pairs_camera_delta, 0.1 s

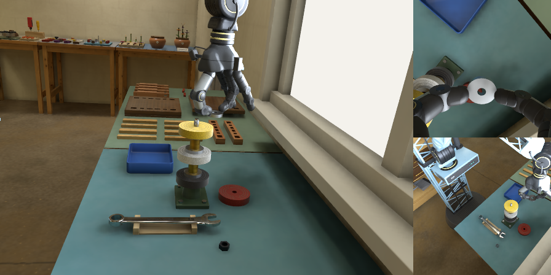R 22 -68 911, -9 94 34, 68 -19 70, 35, tips 0 -31 159, 30 110 168, 0 27 160, -30 118 162. Camera 441, 8 -94 -34

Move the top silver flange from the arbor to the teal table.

position x=+3 y=+34 z=+38 rotation rx=+0.3 ry=+0.1 rz=-0.4 grip=-15 thumb thumb_x=+0 thumb_y=+9 thumb_z=-5 index index_x=+0 index_y=+0 index_z=+0 middle middle_x=+0 middle_y=-14 middle_z=-6 ring ring_x=+0 ring_y=+0 ring_z=+0
